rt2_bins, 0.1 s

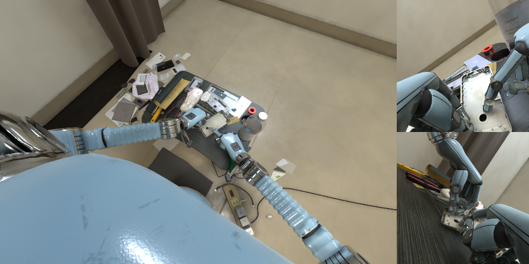R 503 43 273, 4 23 -97, 60 77 21, 0, tips 34 119 86, 32 167 127, 6 63 69, -9 58 62, -21 58 56. L 537 158 296, 0 -12 -99, -99 17 -2, 0, tips 19 -80 126, 18 -98 127, 6 -68 77, -10 -63 69, -21 -61 61. Camera 276 29 925, 31 19 -93, 52 -86 0

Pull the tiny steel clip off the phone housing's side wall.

0 128 128 128 128 128 128 255 128 128 128 128 128 128 128 128 128 128 128 128 128 128 128 128 128 128 127 118 131 255 128 128 128 128 128 128 128 128 128 128 128 128 128 128 128
